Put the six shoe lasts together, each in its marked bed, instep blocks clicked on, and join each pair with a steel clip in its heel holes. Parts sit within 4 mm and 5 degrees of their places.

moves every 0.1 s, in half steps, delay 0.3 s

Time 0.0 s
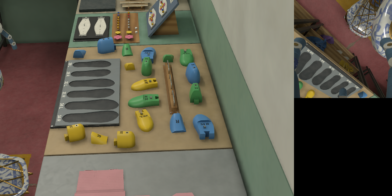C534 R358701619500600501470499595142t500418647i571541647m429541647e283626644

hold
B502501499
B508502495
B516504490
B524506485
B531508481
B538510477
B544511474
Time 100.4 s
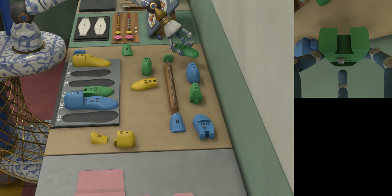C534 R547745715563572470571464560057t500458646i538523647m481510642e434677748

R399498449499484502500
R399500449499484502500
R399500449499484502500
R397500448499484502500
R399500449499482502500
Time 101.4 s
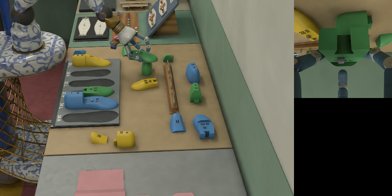C534 R496741692569571487550466580057t500457646i539523647m481510642e402638715

R403500448500484500500i484481494e392506409
R399504447500484500500e380518403
R400508445503486499500e371534404
R407522449501488498500e381546414
R422542456501490498500e412552426
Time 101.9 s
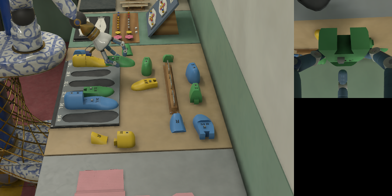C534 R469742680569572496538468587057t500458646i539523647m481510642e378634694

R441556467500494500500e456544446
R468556483e505524472
R487540494e528508490
R497518497e521500500
R499504497e508500502
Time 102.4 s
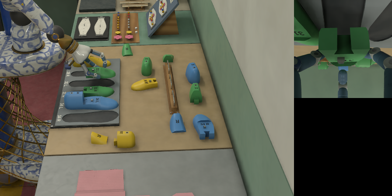C534 R449751670570572503530467590057t500457646i539523647m481510642e354644676

Re502500501
hold
hold
R498510499504502499500
R497520497509506499500
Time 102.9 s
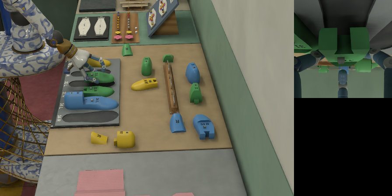C534 R448755670570572503530467590057t500457646i538523647m481510642e357645674

R499522497
R500514500
R500510500
R498508499
hold
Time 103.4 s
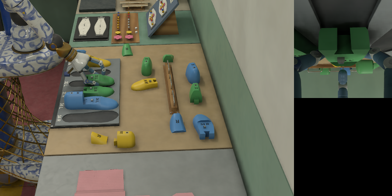C534 R448759670570571504532464587057t500457646i539523647m481510642e358647672

hold
Rt500512498i486488496
Rt500504499i495495499
Rt500499500i501500500
Rt500498500m499501500
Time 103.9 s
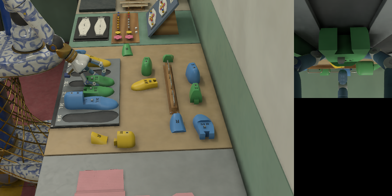C534 R448760670570571503532464588057t500458646i539523647m481510642e360647671

Rt500497500i502499500m498501500
Rt500496500i502500500m497502500
Rt500493501i505502500m492505502
Rt500485501i511505500m480512504
Rt500483500i513505499m478513504
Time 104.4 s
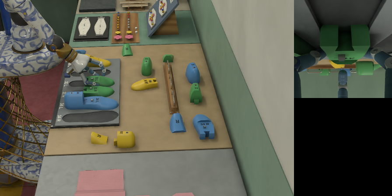C534 R448760670570571504532464588059t500457646i540525647m480511642e360647671

Rt500482500i512505499
Rt500483499i511503499m490506501
Rt500484499
Rt500484499i509502499
Rt500485500
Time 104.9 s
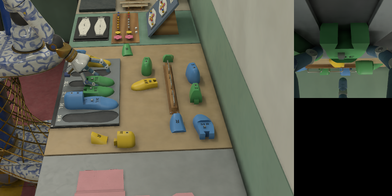C534 R448759670570571503532464588087t500450646i548529646m458524646e360647672

R500506500t500493501i503499500
R499490497t500500501i496496501m505497500
R504472499t500508500i487492500m512493499
R524452510498496508500t500514499i480488499m518490498
R550448527492490518500t500499500i499500500m495503500
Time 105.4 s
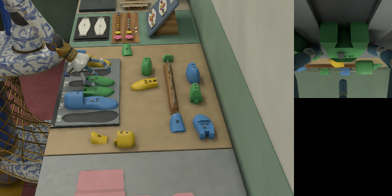C534 R448759670570571503532465588094t500446646i550530646m455526647e360647672

R580460538486486531500i506504500
R601476547483480541500t500502501i500500501m497502501
R613490553482474549500t500506500i493496500m508496500e625552470
R615496555484472556500t500511499i486492498m515491498e656566485
R612502557486472556500t500501500i499499500m501499500e677572512
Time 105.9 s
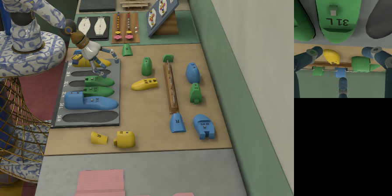C534 R460749675557582503530476592084t500449647i543525647m458525647e359646673

R608504557487472553500t500502500i502501500m498501500e680576541
R599508550490474545500m495503501e665580561
R589514545493480536500t500501500e643580573
R562520530496488520500
R536520518495496509500
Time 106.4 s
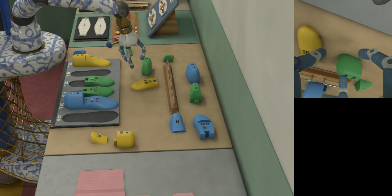C534 R488748689513599502512497599067t500457647i536521646m465520646e399662672

R517512505
R506504500498500499500
hold
R499500497
hold
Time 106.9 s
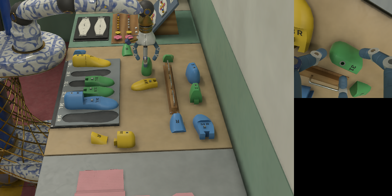C534 R500751695499600500504500600068t500458647i537521646m464521647e422676685

hold
hold
R501500498
hold
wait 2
R499514502
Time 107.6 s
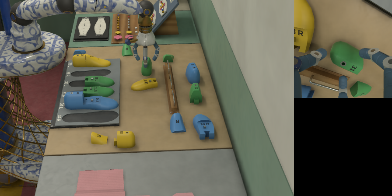C534 R500751695499600500504500600068t500458647i537521646m464521647e421676685

R501530503
R502542501
R502546501
R500540500
R500530500
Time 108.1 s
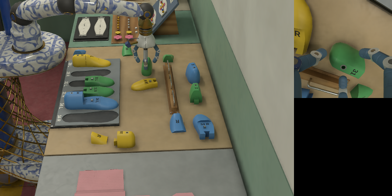C534 R500756695499600500504500600069t500458647i537521646m464521647e422678685

R500516500
R500506500
hold
Rt500503500i498499500m503498500
Rt500505500i496498500m505497500
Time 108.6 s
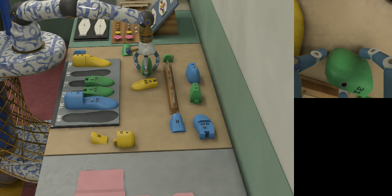C534 R501763695499600500504500600069t500458647i537521646m464521647e423682684

Rt500505500
Rt500505500i496498500m505497500
Rt500505500i496498500m505497500
Rt500500499i496498500m502499500
Rt500503499i496498499m504498498
Rt500509498i489494497m511494496
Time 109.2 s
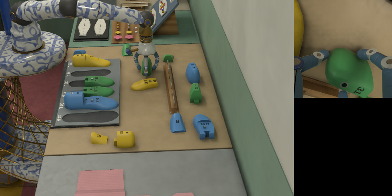C534 R500764695499600500504500600059t500463647i533519646m468519647e423682684

Rt500515496i483490494m518490493
Rt500515495i482489493m519490493
Rt500513496i482490494
Ri482491494
Ri482492494
hold
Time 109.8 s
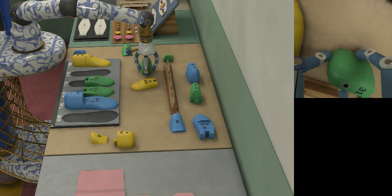C534 R500764695499600500504500600053t500467646i531517646m470517646e423682684

hold
R498478499500502500500
R493456496500508500500
R469438480501522498500e467458479
R443434463501536498500
R414448446502548501500
R398468438502556501500i481493494m519491493
R389486433502562501500
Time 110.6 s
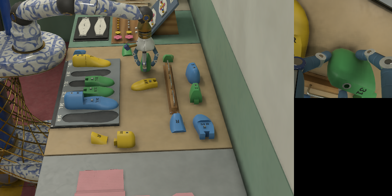C534 R498756693500600500512500599052t500467646i531517646m470517646e420676683

R388494431502568501500e404442472
R388498431501570503500e407450481
R386500428501572503500
R386498430501572503500
R388498431502568501500
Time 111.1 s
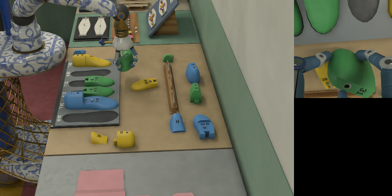C534 R472749678501600500558499581052t500468646i531518646m470517646e396659674

R388500431502564501500
R390500431502558501500e427470512
R397502436499550502500e436480509
R404506440499540502500m520492494
R432514457499522502500
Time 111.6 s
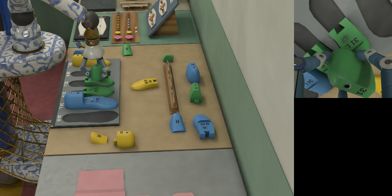C534 R443750660502600500595498531052t500468646i531518646m470517646e374646675

R458518474499510502500
R481512488
R493502496500500500500
hold
hold
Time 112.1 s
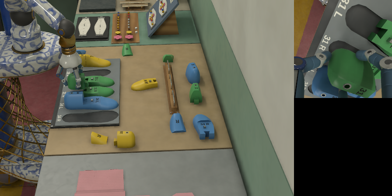C534 R422752648501600500600499502052t500468646i531518646m470517646e362643676

Ri480493494m521492493
hold
R497504501498500499500
R494512500497498497500
R493514502
R496510501
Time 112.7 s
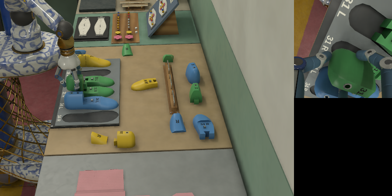C534 R421753647501600500600499502052t500468646i531518646m470518647e361643676

R500506500
R500506500
R500508500
R499510502
R499508502
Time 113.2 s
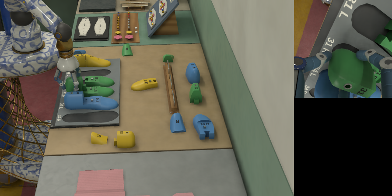C534 R420756647502600499600498503052t500468646i531518646m470518647e361644676

hold
Rt500509497i479493493m521492492
hold
hold
R501506498
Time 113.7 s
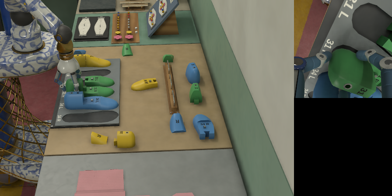C534 R420758648502600499600498503052t500468646i531519646m470518646e362644675

R503516499501502498500
R502518501
R500512500
R500508500
R500506500
hold
R500500500
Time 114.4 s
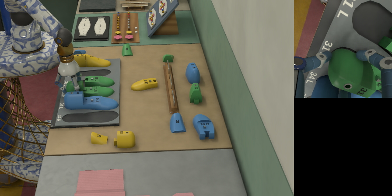C534 R420761648503600499600497502052t500468646i531519646m470518646e362646673

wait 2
R500500500t500506498i484494495m516494495
Rt500502500i494498499m506498499
Rt500499500i501500500m499500500
Rt500499500i501501500m499501500
Rt500498500i501501500m499501500
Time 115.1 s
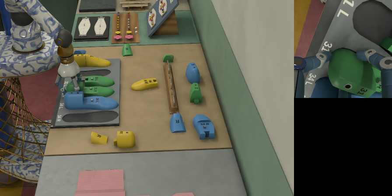C534 R420762647503600499600497502053t500468646i531518646m470518646e363646673

Rt500498500i501501500m499501500
Rt500493500i504503500m496503500
Rt500492500i507504500m494503500
Ri505503500m495502500
Ri501500500
R500496500t500498501m499500500
R500480500i499499500
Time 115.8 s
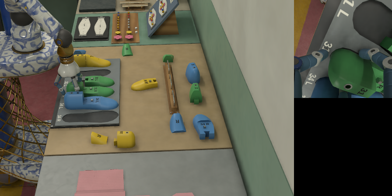C534 R420762647503600499600497502068t500459646i537522646m464521647e363646673

R500458500t500496500i502501500m498501500
R504430501499506497500t500496500i503502500m497502500e478472531
R513414504502512494500
R544420512505518491500
R582440520506524487500
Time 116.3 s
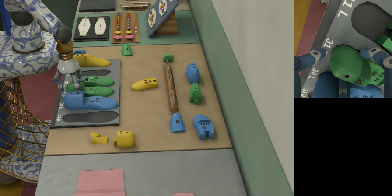C534 R420756648503600499600497502073t500455647i538522646m462522647e362644675

R611468527509530484500
R622488531510534482500
R622500531512536483500e557524480
R624502533512536481500e559528481
R622502531514536481500e559528485
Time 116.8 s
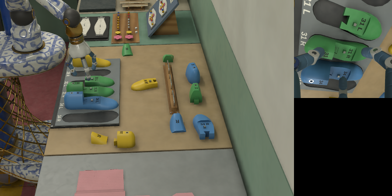C534 R439741652513599501597487481077t500453647i540524646m460523647e364640680

R624502531515536480500e564530489
R622504531516536482500e565532493
R621504530516534482500e568534497
R622506531516532484500e571540500
R619516529516528484500
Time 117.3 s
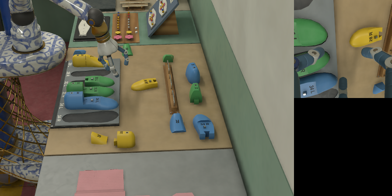C534 R471741660530595506583477449077t500453647i540524646m460523647e380647676

R591544523512524487500
R562570516510520488500
R531570508
R510554501501504496500
R500530500
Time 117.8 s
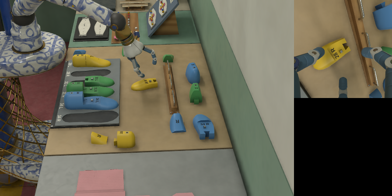C534 R500747667543590509564477427077t500453647i540524646m460523647e398658676

hold
hold
hold
R498512499501500498500
R498526499
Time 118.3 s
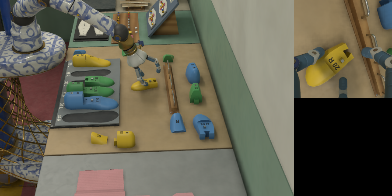C534 R502756667545589509561476425077t500453647i540524646m460523647e403664675

R500530500
R500526500t500503500i498498500m502498500
R496518499t500505500i496497500m504497500
R494510498t500505500
Ri497498500m504498500
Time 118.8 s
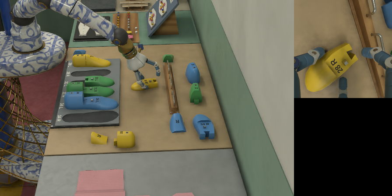C534 R502761667546588509561476425077t500453647i540524646m460523647e404666674

R498500499t500507499i491495499m509495498
R498500499t500512497i486492496m515491496
Rt500513497i484491496m517489495
Rt500516497i487492496m517486495
Rt500516497i492495498m515484495
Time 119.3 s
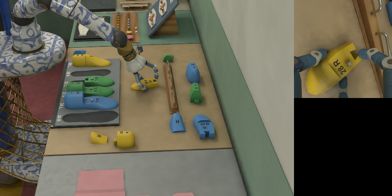C534 R501763667546588509561476424064t500459647i533519646m465522647e404667673

Ri496498499m513483495
Rm513482495
hold
Rm513480494
B500496500
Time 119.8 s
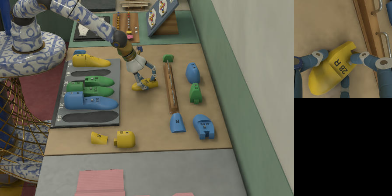C534 R501763667546588509561476424052t500461647i521512643m469523646e404667673

B500489500
Rm513480494 B500480500
B500473500
B500466500
Rt500516496i498499499m513480494 B500459500
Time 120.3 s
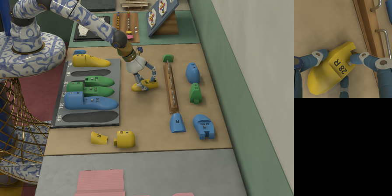C534 R501763664546588509561476424052t500460647i520512643m468522646e404667671

B500453500
B499449500
Ri499499500m513479494 B499446500
B500444500
B500444500
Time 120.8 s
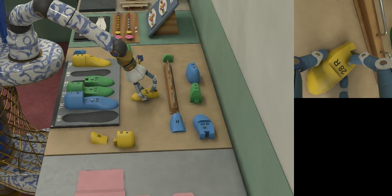C534 R502763644546588509561476424052t500460647i519512643m467521647e405667652

B500444500
B500445500
B500448500
B499452500
B499457500
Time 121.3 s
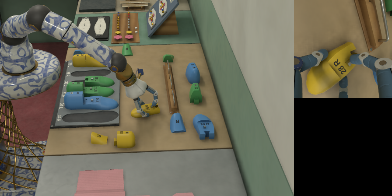C534 R502763615546588509561476424052t500460647i519512643m466521647e405667624

B500462501
B500469501
B500477500
B500485499
hold
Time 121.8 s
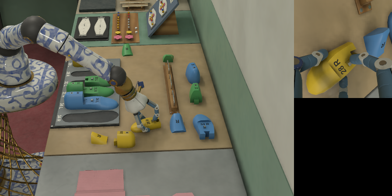C534 R503763592546588509561476425052t500460647i519512643m466521647e406667599

Ri501500500
B500500501
B500498501
Ri497498499m515481494 B500497500
B500496499
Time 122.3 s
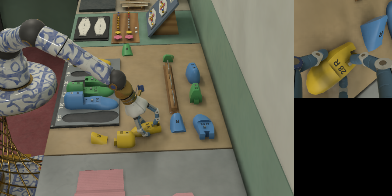C534 R503763587546588509561476425053t500460647i520512643m466521647e406667593

B500495500
Ri500501500 B500495500
B500495500
B500494500
B500492500
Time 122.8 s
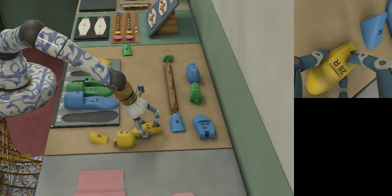C534 R503763585546588509561476425052t500460647i519511643m466521647e406667591

B500492500
B500492500
B500491500
Ri497498499 B500490500
B500490500
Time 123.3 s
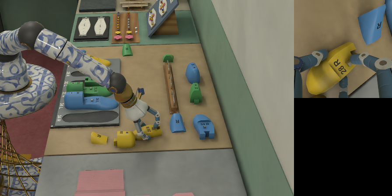C534 R503763581546588509561476425053t500460647i519512643m466521647e406667588

Ri499500500 B500490500
B500490500
B500489500
B500489500
B500489500
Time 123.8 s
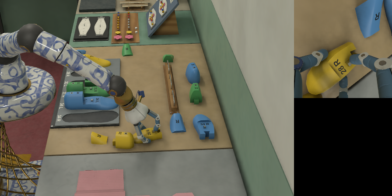C534 R504763576546588509561476425052t500460647i519512643m466521647e406667583

B500489500
B499488500
B499488500
B500489500
B500489500
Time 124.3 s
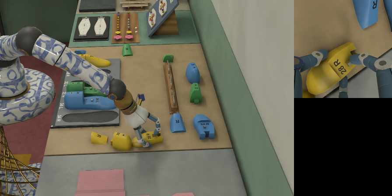C534 R504763570546588509561476425052t500460647i519512643m466521647e406667577

B500489500
B500489500
B500490500
B500490500
B500490500
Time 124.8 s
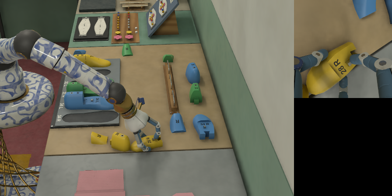C534 R504763564546588509561476425052t500460647i519512643m466521647e406667571

B500491500
B500492500
B500492500
B500492500
B500493500
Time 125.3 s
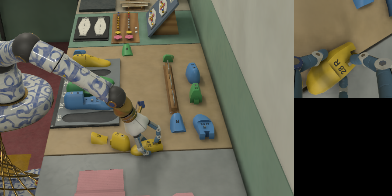C534 R504763559546588509561476425052t500460647i519512643m466521647e406667566

B500494500
B500495500
B500496500
B500496500
B500497500
